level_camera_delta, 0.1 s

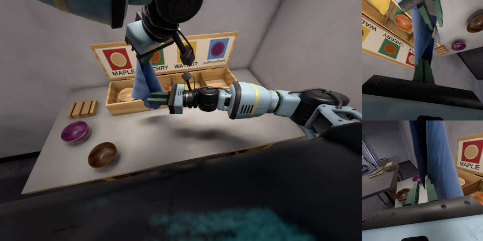R -110 326 327, -99 7 10, 10 0 100, 19. L -106 188 350, -48 76 44, -68 -1 -73, 2. Base. Head -12 55. Camera 550, 0 82 57, 100 0 0

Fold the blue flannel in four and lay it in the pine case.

R495501501500500500500 L500500500500500500498 B500500500
